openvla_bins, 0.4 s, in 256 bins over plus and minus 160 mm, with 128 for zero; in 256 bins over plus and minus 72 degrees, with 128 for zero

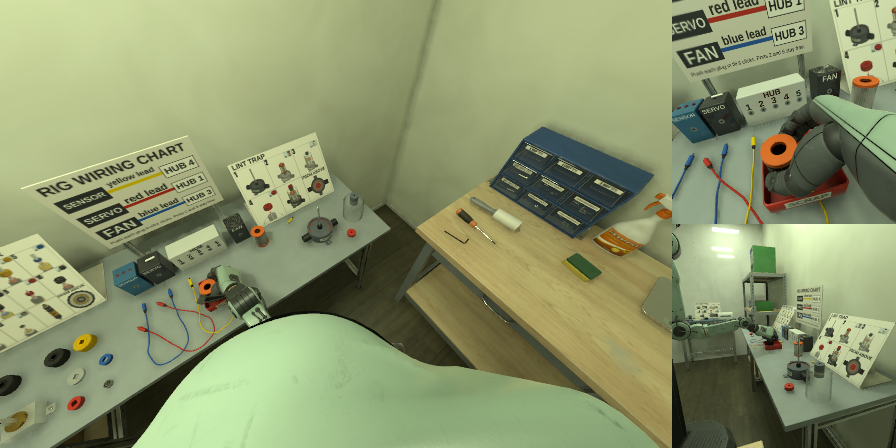R -447 228 828, -72 48 50, -11 -79 60, 51, tips 19 18 149, 30 87 150, 8 89 150, -13 51 67. Camera 867, 0 -60 -80

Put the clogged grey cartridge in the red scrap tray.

133 122 121 128 129 129 141 128 122 128 128 135 128 128 135 128 128 127 131
